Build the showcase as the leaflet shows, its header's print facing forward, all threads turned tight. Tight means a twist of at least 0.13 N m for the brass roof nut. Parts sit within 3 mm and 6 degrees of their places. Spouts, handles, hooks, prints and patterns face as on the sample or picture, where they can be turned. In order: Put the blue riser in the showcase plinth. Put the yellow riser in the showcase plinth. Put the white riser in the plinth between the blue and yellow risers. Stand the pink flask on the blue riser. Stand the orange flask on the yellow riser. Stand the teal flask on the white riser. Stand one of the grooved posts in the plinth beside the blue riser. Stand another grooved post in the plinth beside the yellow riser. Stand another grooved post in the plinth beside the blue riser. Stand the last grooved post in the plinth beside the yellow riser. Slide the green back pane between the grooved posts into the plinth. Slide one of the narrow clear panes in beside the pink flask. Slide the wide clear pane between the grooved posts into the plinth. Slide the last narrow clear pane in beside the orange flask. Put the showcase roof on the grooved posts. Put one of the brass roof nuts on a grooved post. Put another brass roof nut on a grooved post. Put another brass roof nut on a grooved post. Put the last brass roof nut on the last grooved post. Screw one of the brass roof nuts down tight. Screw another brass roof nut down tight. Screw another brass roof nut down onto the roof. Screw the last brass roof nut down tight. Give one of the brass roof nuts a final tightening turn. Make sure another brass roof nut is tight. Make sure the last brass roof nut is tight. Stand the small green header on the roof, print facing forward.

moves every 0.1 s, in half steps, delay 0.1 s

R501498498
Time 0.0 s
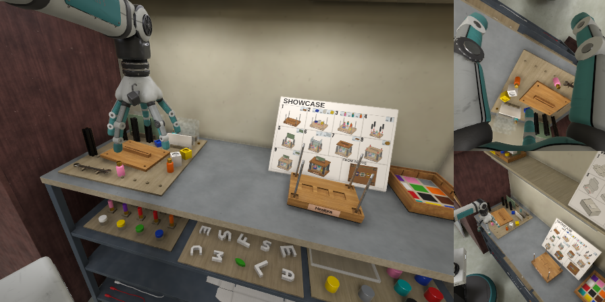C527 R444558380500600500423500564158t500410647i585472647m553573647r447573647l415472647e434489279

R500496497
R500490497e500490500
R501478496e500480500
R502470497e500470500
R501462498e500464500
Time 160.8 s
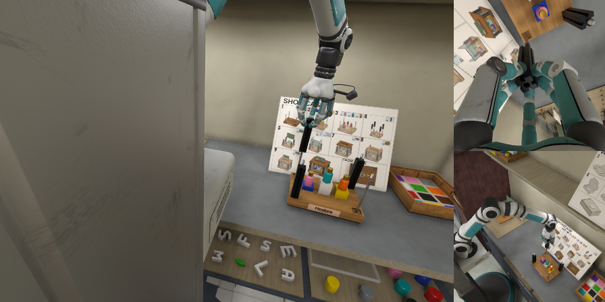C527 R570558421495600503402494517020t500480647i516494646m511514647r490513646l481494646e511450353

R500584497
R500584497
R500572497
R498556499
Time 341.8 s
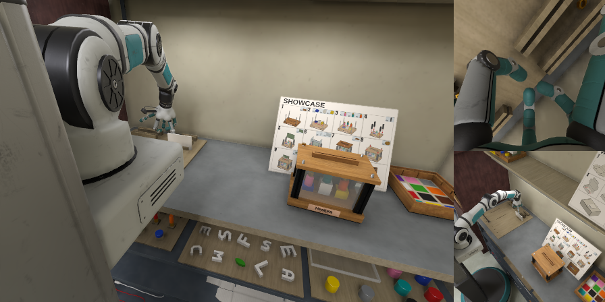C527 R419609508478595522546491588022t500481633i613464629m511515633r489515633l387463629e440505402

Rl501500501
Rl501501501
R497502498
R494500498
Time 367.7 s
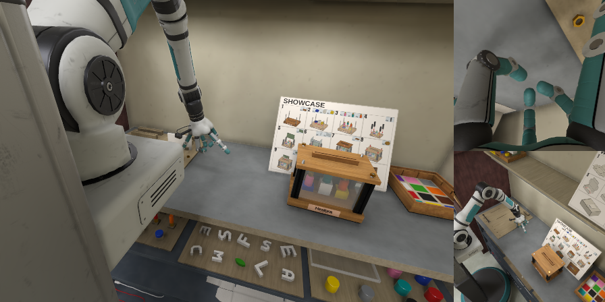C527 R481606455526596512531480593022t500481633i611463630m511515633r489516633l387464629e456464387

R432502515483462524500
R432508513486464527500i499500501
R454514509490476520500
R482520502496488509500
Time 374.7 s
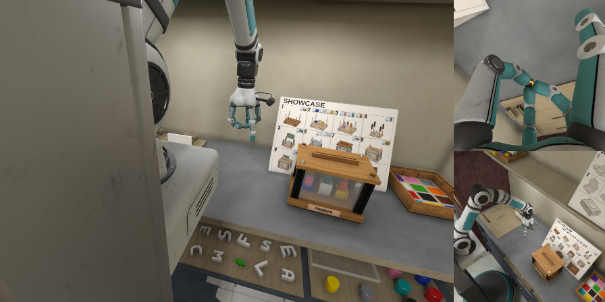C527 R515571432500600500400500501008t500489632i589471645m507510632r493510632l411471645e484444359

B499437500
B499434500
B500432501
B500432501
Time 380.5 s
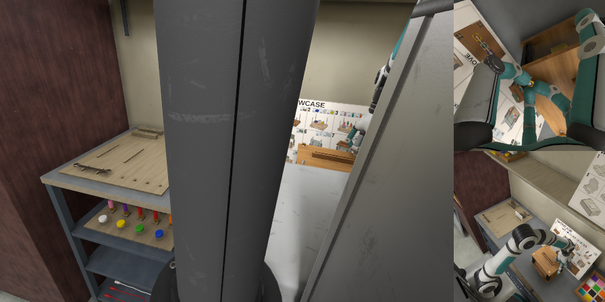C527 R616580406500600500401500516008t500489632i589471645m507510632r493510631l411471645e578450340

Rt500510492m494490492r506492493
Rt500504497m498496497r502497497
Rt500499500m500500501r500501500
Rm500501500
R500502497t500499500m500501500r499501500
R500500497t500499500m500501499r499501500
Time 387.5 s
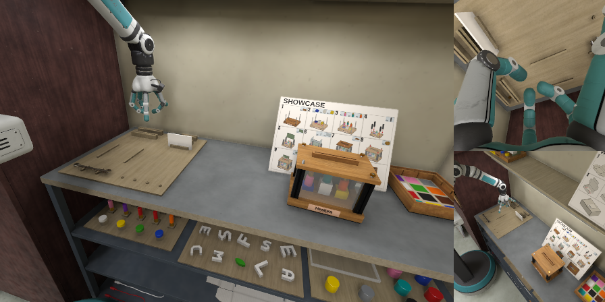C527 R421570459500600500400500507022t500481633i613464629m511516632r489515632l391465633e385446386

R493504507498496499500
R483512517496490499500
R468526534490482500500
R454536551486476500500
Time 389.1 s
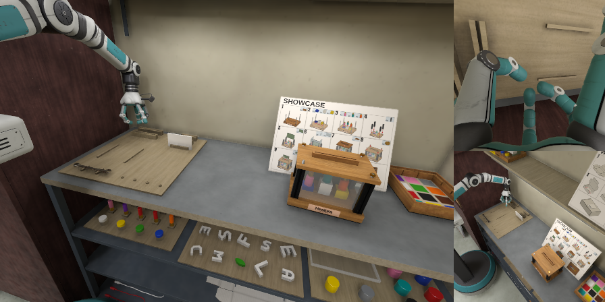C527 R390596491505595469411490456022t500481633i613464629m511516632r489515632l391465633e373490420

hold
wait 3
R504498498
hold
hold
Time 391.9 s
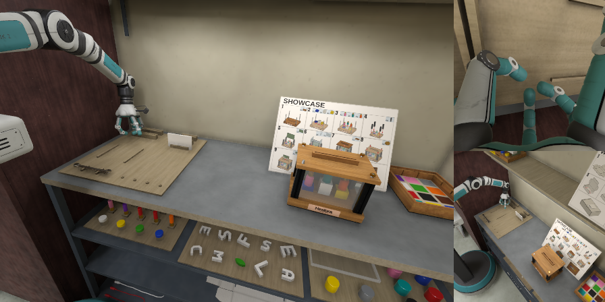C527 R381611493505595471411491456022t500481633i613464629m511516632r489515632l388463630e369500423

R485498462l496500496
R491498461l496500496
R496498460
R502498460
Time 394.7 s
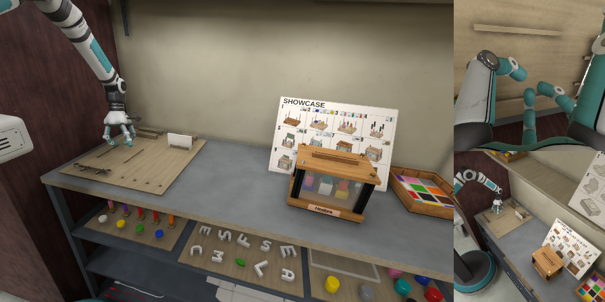C527 R385608460505595470410491457022t500481633i613464629m511516632r489515632l386463628e372471412

R493484547519568484500
R493492551519572487500
R491496550518574488500
R492496549517574490500
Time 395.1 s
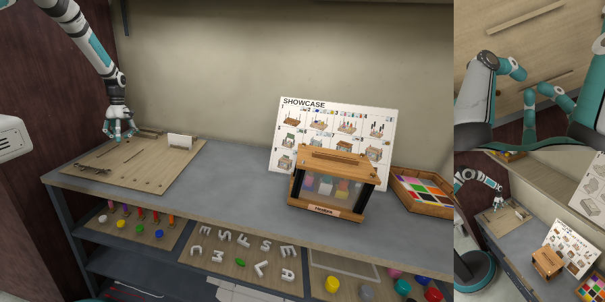C527 R383605468504598478400503496022t500481633i613464629m511516632r489515632l389464631e371470412

R492498549517574493500
R494502550519576494500
R494506550518576496500
R495510545517570500500
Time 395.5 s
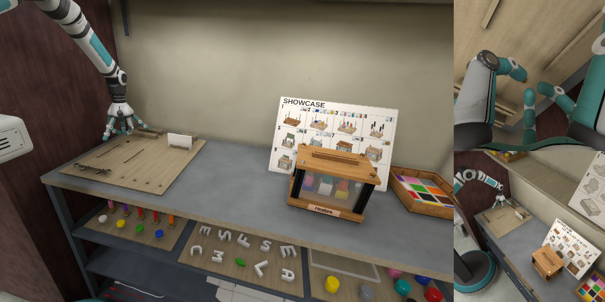C527 R381605481501600492418506557022t500481633i613464629m511516632r489515632l389464631e371472413

R496518529512546501500
R501522513506522499500
R500516503503508500500
hold
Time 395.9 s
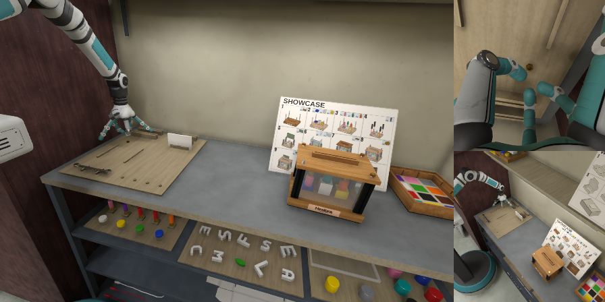C527 R380609489500600499444501583022t500481633i613464629m511516632r489515632l389464631e370476415

hold
hold
R502506497500502500500
R501518498
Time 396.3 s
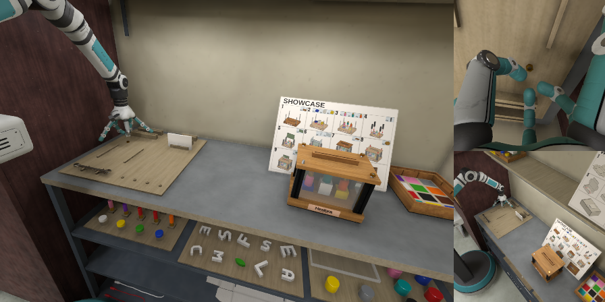C527 R380610489500600500444500583022t500481633i613464629m511516632r489515632l389464631e370477415

R501532498500504500500
R500538500502506501500
R501532498
R501522498
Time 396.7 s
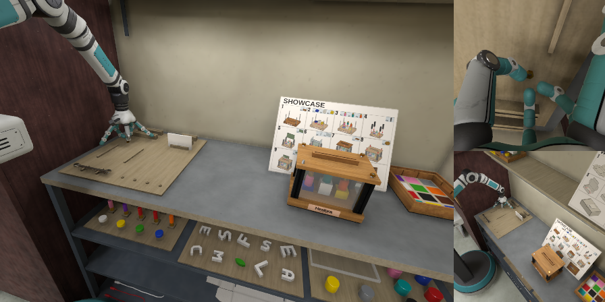C527 R380616489500600500447500585022t500481633i613464629m511516632r489515632l389464631e371481417

R502516497
R501512498
hold
hold
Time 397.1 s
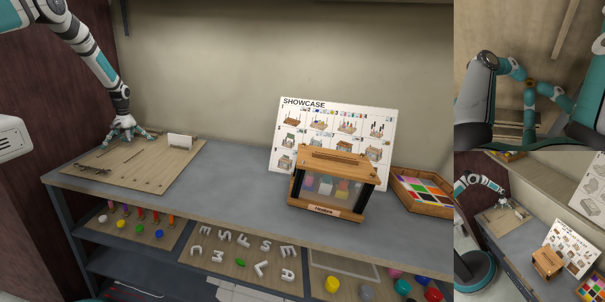C527 R380620489500600500447500585022t500481632i613464629m511516632r489515632l389464631e371484418

Rt500501501m499499501r500499501l498499498
Rt500504501m498497501r502496501
R501502496m497497501
Rt500505500m497496500r503496500
Rt500505500m497496500r503496500
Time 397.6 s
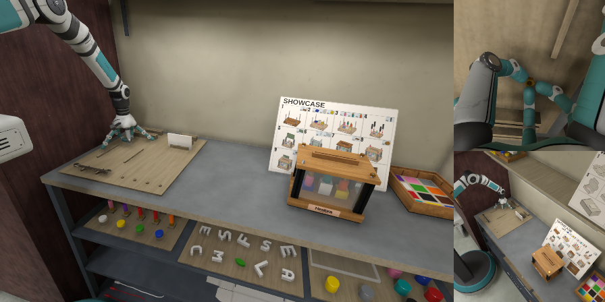C527 R380620490500600501447500585017t500484633i613464629m510514633r490513633l389464631e371484418

Rt500505500m497496500r503496500
Rt500499500m500499500r501500500
R501504496t500505495i498501502m497495495r503496495l500501500
Rt500511490i496501504m494491491r507492491l503501502
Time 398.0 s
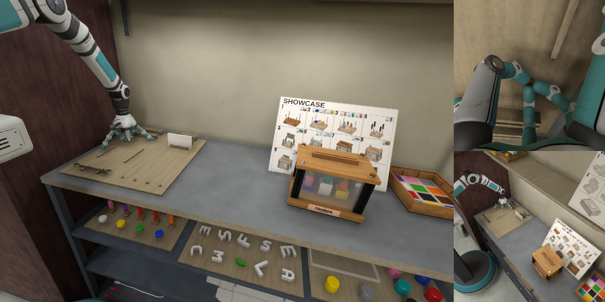C527 R380620490500600501447499585009t500488633i613464629m508511633r492510633l389464631e371484418

Rt500515487i494502505m491489489r508489489l506502505
Ri494502505l506502505
Ri494502505l506502505
R501502496499500502500i494502505m493488490l506502505
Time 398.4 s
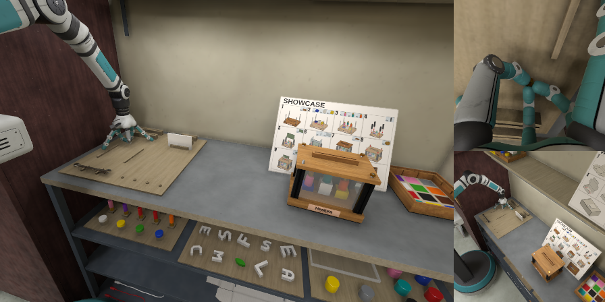C527 R380620490500600501447500585008t500488632i609465632m507511631r492509632l393465634e371484418

Ri494502505r510490489l506502505
hold
R500502497i494502505
R500490497
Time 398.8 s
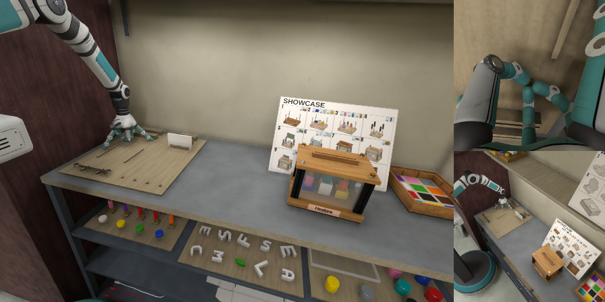C527 R380620489501600500447500585008t500488632i608465634m507511632r492509632l394466635e371484418

R503476492
R521462474502506501500i494502505l505501503
R547452452500512500500i495501504
R569456434499518502500i497501502l502500501
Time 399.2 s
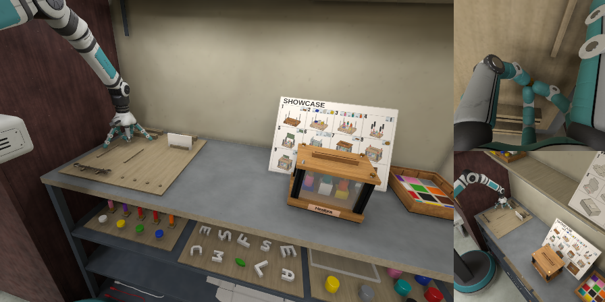C527 R380617489500600500448500585008t500488632i602467638m507511632r492509632l399467639e372480416

R584464425499522502500l504502503
R591468425500522500500l505502503
R593466429500522500500i499500501l503501502
R595464433500524500500
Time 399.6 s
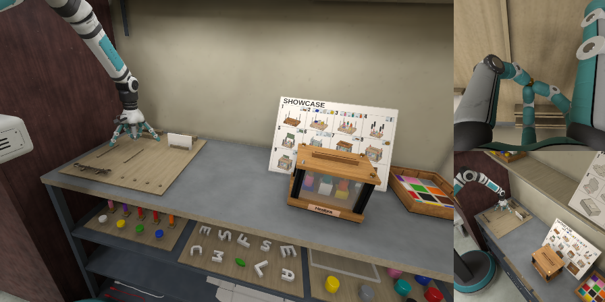C527 R399608473500600500462500593008t500488632i599468641m507511632r492509632l403469642e381467408

R599464438498524499500r510490489l501500500
R599464438498522499500i501500499l501500500
R599464438498522499500
R600464439500522500500i501500499l503501501
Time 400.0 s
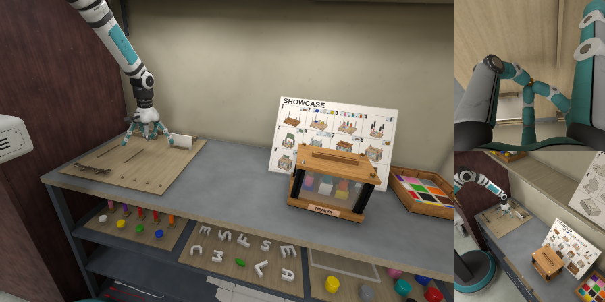C527 R417601461500600500477500597008t500488632i598468641m507511632r492509632l406469643e391460399

R598464439500522500500i498501501
R588468445498520499500i496501502l504501502
R577472454498518499500
R555480468498512499500i496501502r511490489l502501501
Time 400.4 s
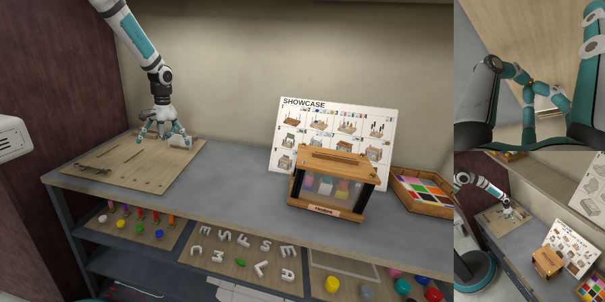C527 R439593448499600501494499600008t500488632i597469641m507511632r492509632l409470644e400456390

R532486479500508500500i496501502
R513492489
R503496495i497501502
R500498500500500497500
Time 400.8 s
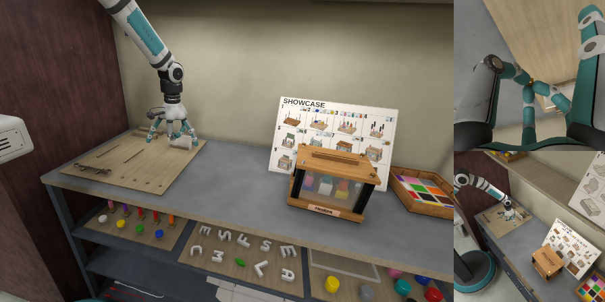C527 R449590442499600500502500600008t500488632i592470644m507511632r492509632l411471645e403455386

hold
hold
Ri501500499
hold
R497500498
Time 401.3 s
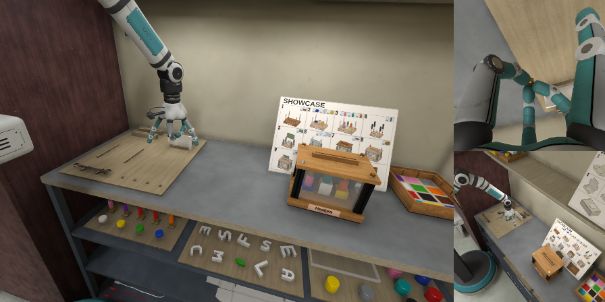C527 R450590442500600500502500600008t500488632i591471645m507511632r492509632l411471645e403455386

Ri498500500
R497498498
hold
R498498499
hold
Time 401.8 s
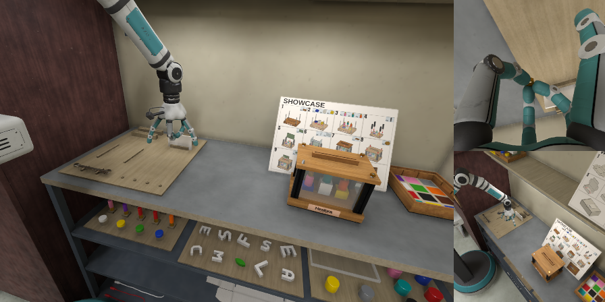C527 R449590442500600500502500600008t500488632i589471645m507511632r492509632l411471645e403455386

B500496500
B500484499
B500468499
B500455498
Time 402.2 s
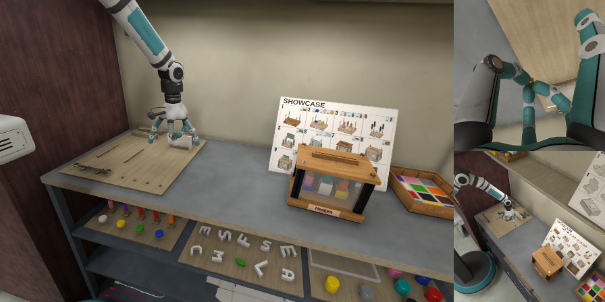C527 R451590442501600500502500600008t500488632i589471645m507511632r492509632l411471645e405455386

R509500494500500503500 B500449498
B500449498
B500457498
B499471499
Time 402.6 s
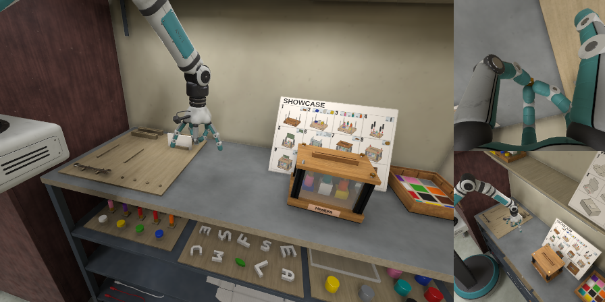C527 R476590435499600500503500600008t500488632i589471645m507511632r492509632l411471645e426455380

B499488499
hold
hold
Rm494488490r511491488
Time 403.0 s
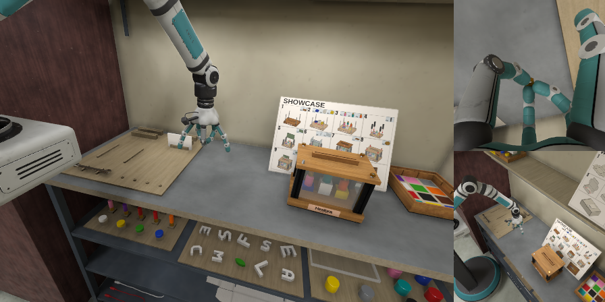C527 R480590433500600500503500600008t500488632i589471645m507511632r492509632l411471645e433455378

hold
hold
hold
hold
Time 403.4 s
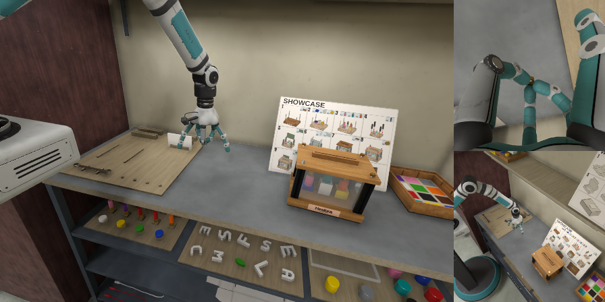C527 R480590433500600500503500600008t500488632i589471645m509510632r495510631l411471645e433455378

hold
R510494490500502500500
R526488481500504500500m491489489r508489489
R549476466500510500500
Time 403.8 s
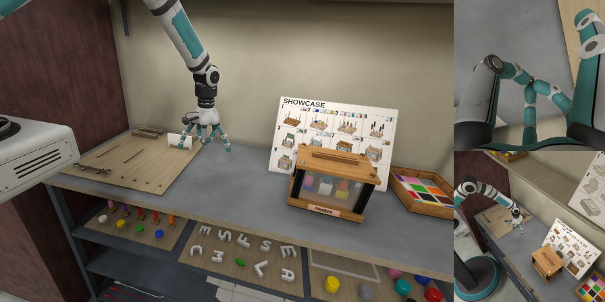C527 R482589432500600500504500600008t500488632i589471645m509510632r495510631l411471645e434455377

R571468452500514500500
R588462442500516500500
R597460437500518500500
R601458437500518500500
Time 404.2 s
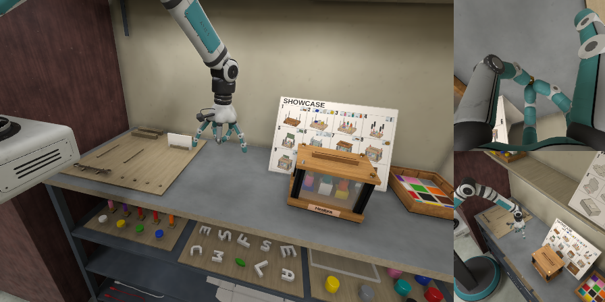C527 R498582422499600500515500599008t500488632i589471645m508510632r494510631l411471645e439454371

R603460439500518497500
R604464441500518497500r507489490
R605468442498520499500
R605470442500520500500
